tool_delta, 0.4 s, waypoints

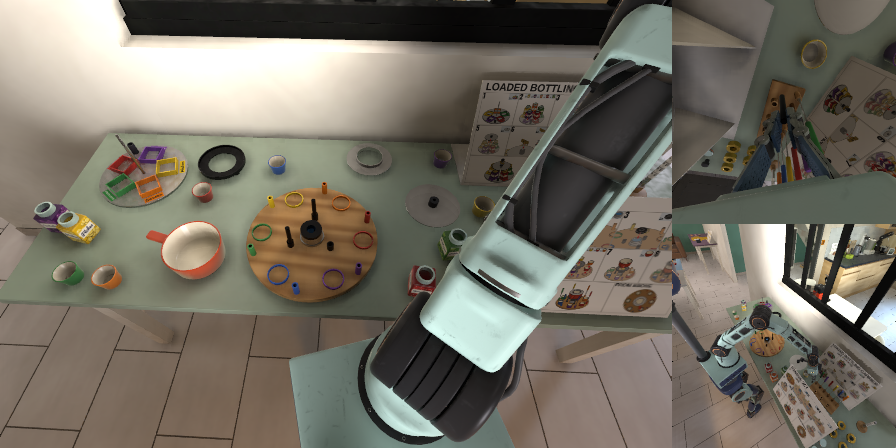R 521 575 514, 21 97 15, -60 0 80, 11. Base. Camera 750, 0 83 56, 100 0 0

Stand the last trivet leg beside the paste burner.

R625584473498501496489
